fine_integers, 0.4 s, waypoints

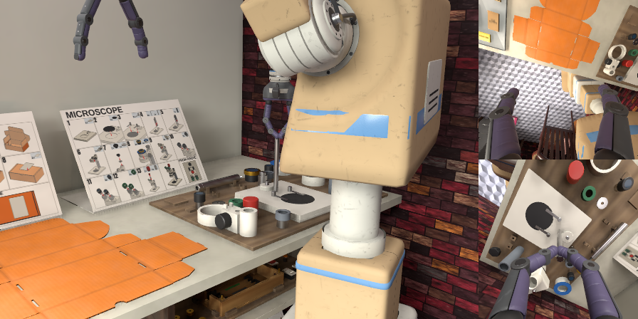R 309 -309 204, 0 0 -100, 97 24 0, 0, tips 0 -8 145, 0 4 146. L 351 292 438, 0 0 -100, 0 -100 0, 126, tips 0 75 146, 0 -74 147. Base. Camera -214 899 452, 46 -86 -24, -88 -47 1
30943,-30855,20400,-19411,-24672,-58,0,0,-772,14500,0,357,14589,35053,29183,43776,31404,2,-24,12610,0,7456,14602,0,-7406,14655,0,0,0

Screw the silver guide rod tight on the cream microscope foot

30905,-30843,20380,-19969,-24190,-90,0,0,1385,13268,0,-2701,12438,35014,29104,43813,31429,-1,-33,12610,0,7457,14601,0,-7406,14654,-10,-3,-3
